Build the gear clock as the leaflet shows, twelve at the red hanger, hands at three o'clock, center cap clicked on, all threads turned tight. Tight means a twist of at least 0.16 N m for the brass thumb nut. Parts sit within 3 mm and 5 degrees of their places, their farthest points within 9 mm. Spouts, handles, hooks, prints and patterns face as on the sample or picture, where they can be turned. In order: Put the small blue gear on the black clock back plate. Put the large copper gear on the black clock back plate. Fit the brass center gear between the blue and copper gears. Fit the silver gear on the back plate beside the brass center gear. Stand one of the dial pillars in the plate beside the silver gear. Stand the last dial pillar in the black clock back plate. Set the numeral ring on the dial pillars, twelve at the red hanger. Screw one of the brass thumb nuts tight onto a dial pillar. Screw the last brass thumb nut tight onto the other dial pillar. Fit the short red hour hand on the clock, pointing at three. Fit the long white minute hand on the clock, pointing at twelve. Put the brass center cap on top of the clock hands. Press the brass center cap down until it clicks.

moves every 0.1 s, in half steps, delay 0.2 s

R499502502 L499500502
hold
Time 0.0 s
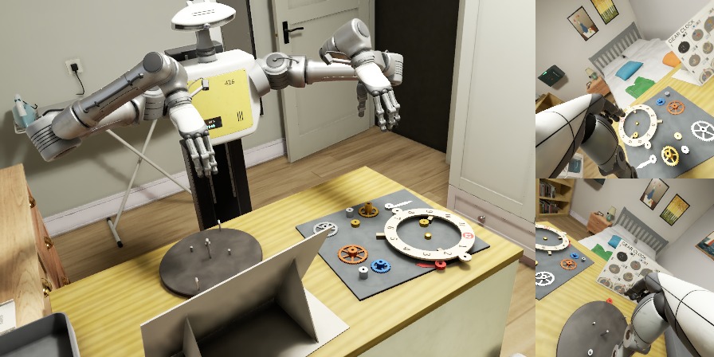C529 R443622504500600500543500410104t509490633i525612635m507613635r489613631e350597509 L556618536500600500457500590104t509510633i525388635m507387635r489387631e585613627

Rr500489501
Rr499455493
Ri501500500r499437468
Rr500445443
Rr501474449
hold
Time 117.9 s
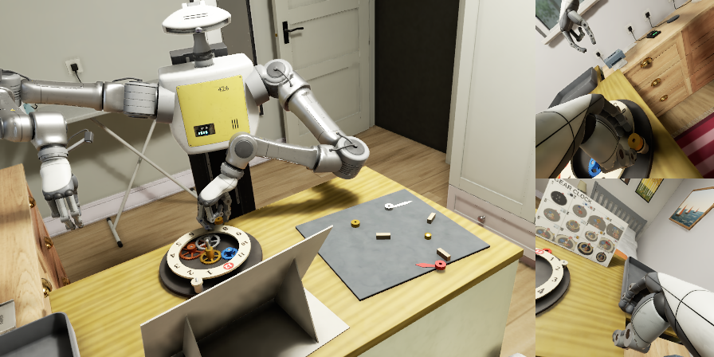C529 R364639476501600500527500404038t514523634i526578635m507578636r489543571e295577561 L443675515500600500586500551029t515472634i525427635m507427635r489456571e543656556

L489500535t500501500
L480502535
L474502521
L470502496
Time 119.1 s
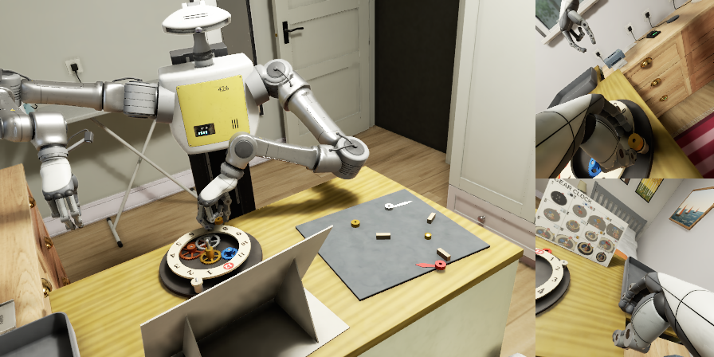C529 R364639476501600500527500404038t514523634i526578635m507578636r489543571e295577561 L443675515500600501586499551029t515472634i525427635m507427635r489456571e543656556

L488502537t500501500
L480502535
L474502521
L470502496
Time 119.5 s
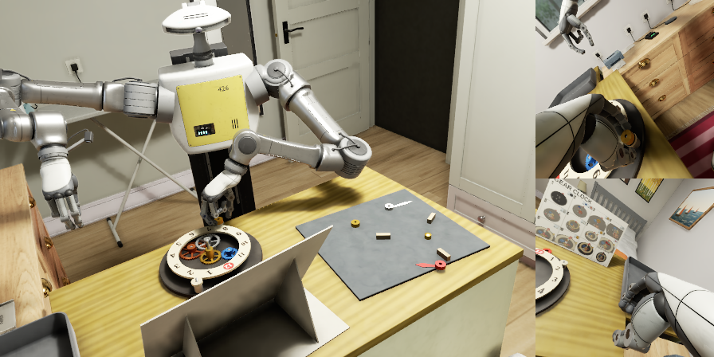C529 R364639477501600500527500404038t514523634i526578635m507578636r489543571e295577561 L442675521500600500586500551031t515472634i525426635m507424636r489456571e543658557

L483502480
L504502478
L516500477
L514500471
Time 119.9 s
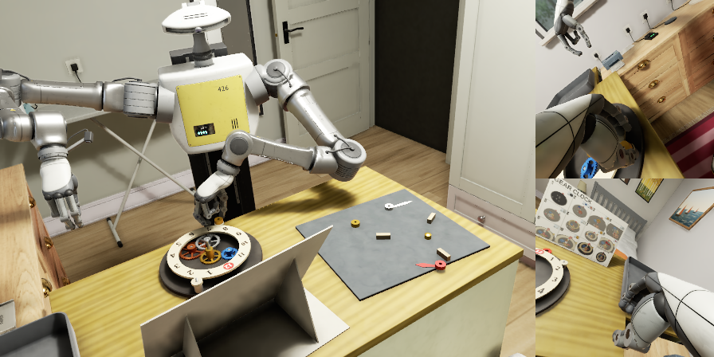C529 R364639477501600500527500404038t514523634i526578635m507578636r489543571e295577561 L439675519500600501586499551032t514475634i525427635m507427635r489456571e540657555

L518502482t501496500
L530502502
L526500520
L507500530t500500501
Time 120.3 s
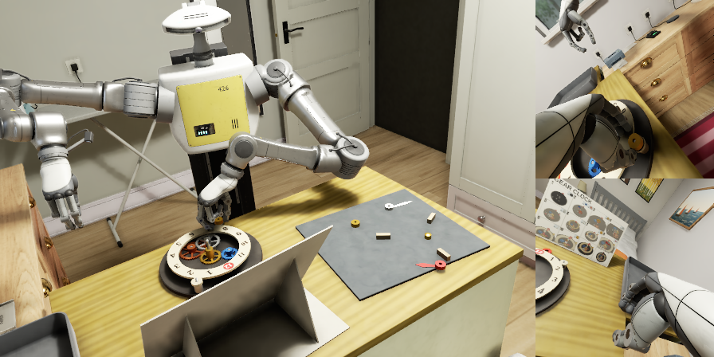C529 R364639476501600500527500404038t514523634i526578635m507578636r489543571e295577561 L443675515500600501586499551029t515472634i525427635m507427635r489456571e543656556

L488502537t500501500
L480502535
L475502519
L471502495
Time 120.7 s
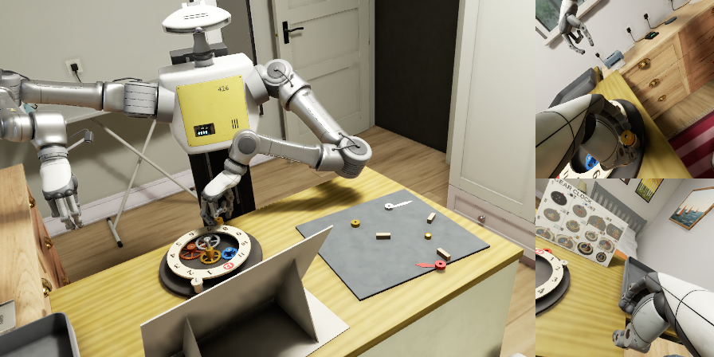C529 R364639477501600500527500404038t514523634i526578635m507578636r489543571e295577561 L442675521500600500586500551031t515472634i525426635m507424636r489456571e543658557

L483502480
L504502478
L516500477
L513500473
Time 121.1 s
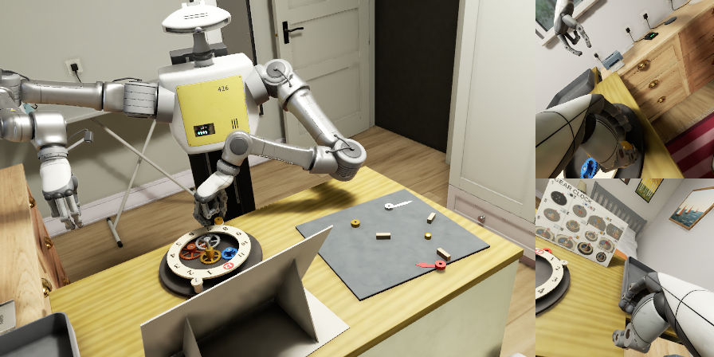C529 R364639477501600500527500404038t514523634i526578635m507578636r489543571e295577561 L439675519500600501586499551033t514475635i525427635m507427635r489456571e540657555

L518502482t501495499
L531502500
L528500521
L508500533t500500501
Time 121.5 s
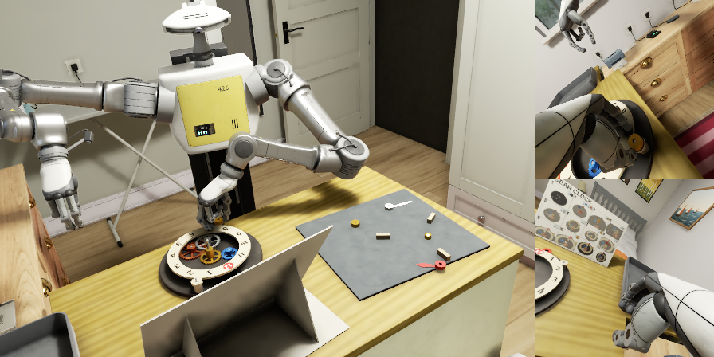C529 R364639476501600500527500404038t514523634i526578635m507578636r489543571e295577561 L443675515500600501586499551029t515472634i525427635m507427635r489456571e543656556

L488502537
L480502535t500501500
L475502519
L470502496
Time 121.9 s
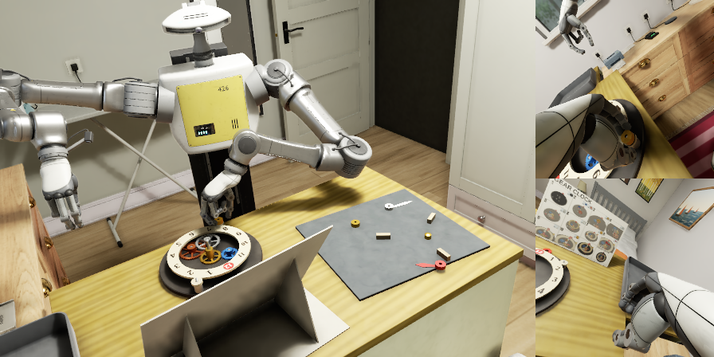C529 R364639477501600500527500404038t514523634i526578635m507578636r489543571e295577561 L442675521500600500586500551031t515472635i525426635m507424636r489456571e543658557

L483502480
L504502478
L516500477
L513502473
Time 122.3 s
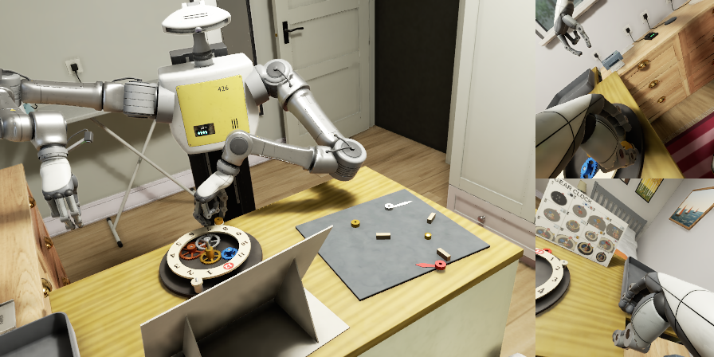C529 R364639477501600500527500404038t514523634i526578635m507578636r489543571e295577561 L439675519500600501586499551032t514475634i525427635m507427635r489456571e540657555

L508504488t501496500
L508504515
L507504526t501496500
L505502518
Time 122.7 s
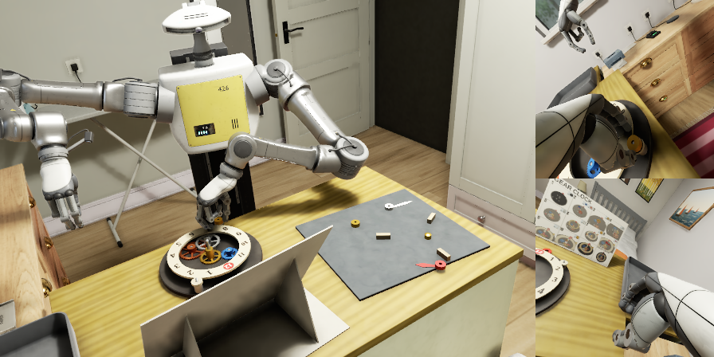C529 R364639476501600500527500404038t514523634i526578635m507578636r489543571e295577561 L441676517500600501586499551030t515473634i525427635m507427635r489456571e542656555

Lt500499500
Lt500501500
hold
L491500504
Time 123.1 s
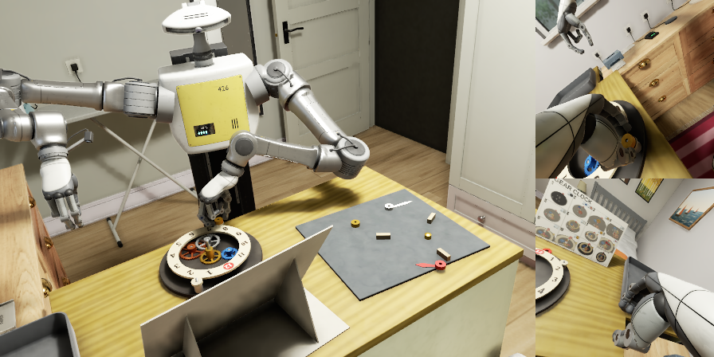C529 R364639477501600500527500404038t514523634i526578635m507578636r489543571e295577561 L442676518500600500586500551028t515471634i525427635m507427635r489456571e542657556

L478498509t500501500
L482498505
L504500493
L514500480
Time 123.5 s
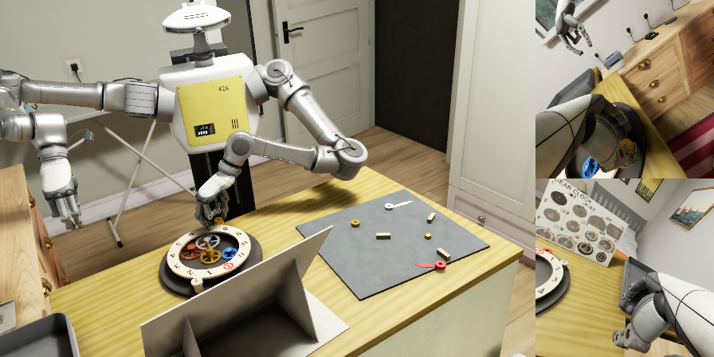C529 R364639477501600500527500404038t514523634i526578635m507578636r489543571e295577561 L439675519500600501586499551033t514475635i525427635m507427635r489456571e540657554

L513500473t501495499
L518502482
L531502500t501494499
L526500520t500497500
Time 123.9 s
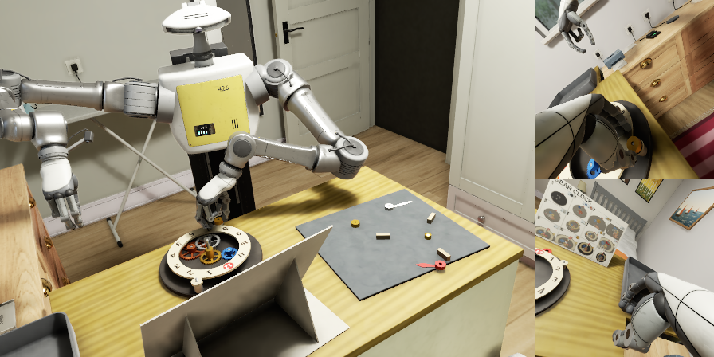C529 R364639477501600500527500404038t514523634i526578635m507578636r489543571e295577561 L442675515500600501586499551030t515473634i525427635m507427635r489456571e541656555

L508500533t500501500e506508510
L488502537
L480502535
L475502519
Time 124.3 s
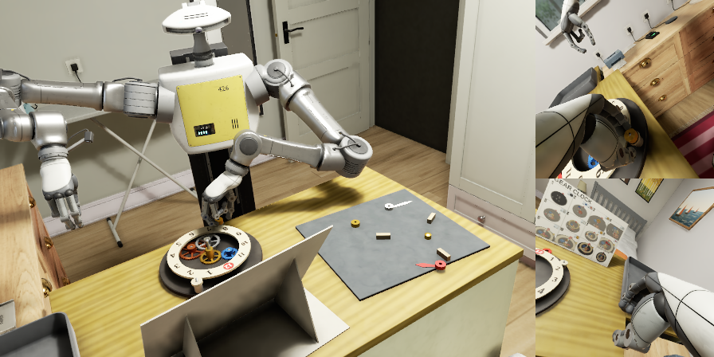C529 R364639477501600500527500404038t514523634i526578635m507578636r489543571e295577561 L444675520500600500586500551030t515472634i525425636m507426635r489456571e544658558

L471502495
L483502480
L506502479
L516500477t500499500
